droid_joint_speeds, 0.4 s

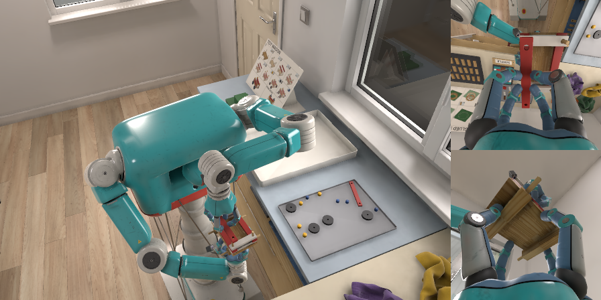R joints 43 1 -65 58 39 104 118, 384 -1 303, -1 0 100, 100 0 1, 93, tips 0 -53 123, 39 0 123, 0 53 123, -41 0 124. L joints 111 25 -68 85 -70 98 -139, 383 -30 390, 2 0 -100, -71 71 -1, 22, tips 0 18 122, 17 0 122, 0 -17 122, -18 0 122. Torso joints 474. Base. Camera 919 -254 1203, -66 31 -68, 48 88 -6

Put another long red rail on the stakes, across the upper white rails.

[0.00, 0.00, 0.00, 0.00, 0.00, 0.00, 0.00, 0.38, 0.000, 0.000, 0.000, 0.000, 0.000, 0.000, 0.000, -0.002, 0.000, 0.000, 0.000, 0.000, 0.00, -0.01, 0.00, 0.00, 0.00, -0.01, 0.01, 0.94, 0.000, 0.000, 0.000, -0.002, 0.000, 0.000, 0.000, 0.000, 0.000, 0.000, 0.000, 0.000, 0.000, 0.000, 0.000, 0.000]
